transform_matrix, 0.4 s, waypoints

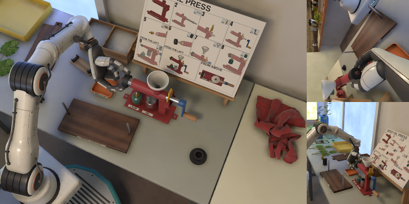R 596 -5 155, 24 -97 -2, -65 -15 -74, 45, tips 23 32 177, 34 99 178, 9 98 178, -14 61 79, -31 59 72. Base. Camera 127 -539 1307, 36 29 -89, 62 -78 0
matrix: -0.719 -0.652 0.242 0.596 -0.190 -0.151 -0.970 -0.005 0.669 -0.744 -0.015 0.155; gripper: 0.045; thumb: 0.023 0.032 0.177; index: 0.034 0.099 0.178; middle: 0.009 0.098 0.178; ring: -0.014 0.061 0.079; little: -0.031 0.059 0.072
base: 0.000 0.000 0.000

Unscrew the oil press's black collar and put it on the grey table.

matrix: -0.764 -0.598 0.242 0.596 -0.194 -0.144 -0.970 -0.004 0.616 -0.788 -0.006 0.156; gripper: 0.033; thumb: 0.023 0.031 0.177; index: 0.034 0.100 0.178; middle: 0.009 0.099 0.178; ring: -0.015 0.060 0.079
base: 0.001 0.000 0.000
